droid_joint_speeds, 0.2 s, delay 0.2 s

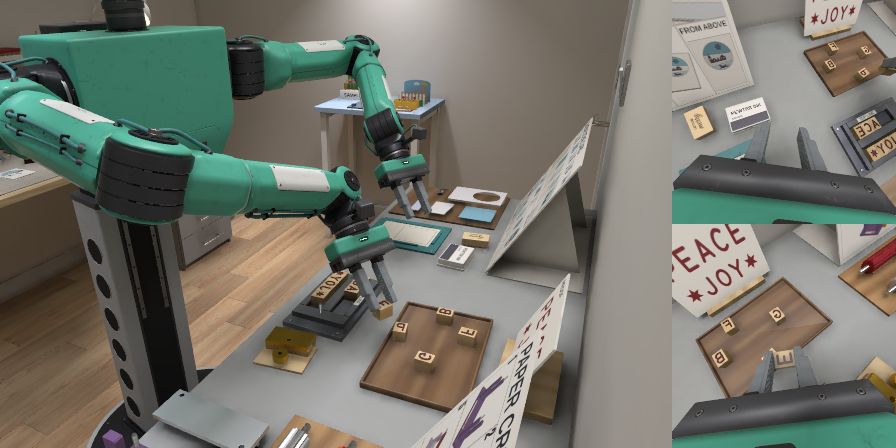R joints 85 2 -109 93 -134 87 117, 600 69 85, 62 -18 -77, -27 -96 0, 27. L joints 87 87 -111 131 -134 39 42, 491 362 124, 60 -22 -77, -35 -94 0, 38. Torso joints 673. Base. Camera 1024 -542 562, -59 69 -41, 77 64 -3

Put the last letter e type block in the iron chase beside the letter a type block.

[0.16, 0.40, -0.26, 0.39, -0.35, -1.25, -1.06, 1.00, -0.02, -0.01, -0.02, -0.01, -0.04, -0.02, 0.03, 0.66, 0.011, 0.000, 0.000, 0.00]
